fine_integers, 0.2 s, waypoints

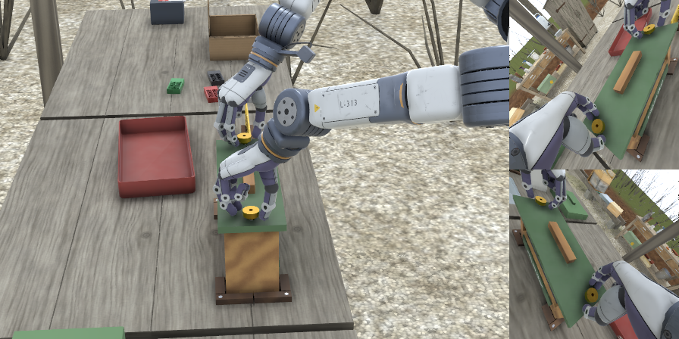R 607 -144 166, -1 1 -100, 86 51 0, 38, tips 15 20 124, 24 73 125, 7 73 125, -10 40 66, -22 39 60. L 616 148 167, 0 1 -100, -84 54 0, 38, tips 15 -20 124, 24 -73 125, 6 -73 125, -10 -40 66, -21 -39 60. Base. Camera 679 1350 850, -5 -89 -45, -100 7 -1
60700,-14378,16575,-15536,-27148,-41,3767,1493,2035,12414,2360,7307,12508,652,7297,12528,-983,4028,6630,-2160,3932,5962,61587,14785,16674,-15101,27472,115,3755,1485,-2018,12389,2351,-7292,12540,602,-7255,12497,-959,-4001,6564,-2102,-3896,5972,0,0,0

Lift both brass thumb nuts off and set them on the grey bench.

60705,-14374,16575,-18949,-24891,-68,3753,1567,2090,12409,2355,7289,12505,653,7329,12537,-987,4012,6555,-2140,3932,5965,61661,14862,16688,-11510,29150,101,3852,1545,-1988,12384,2348,-7326,12543,604,-7248,12501,-967,-4017,6524,-2170,-3886,5940,2,-71,-5
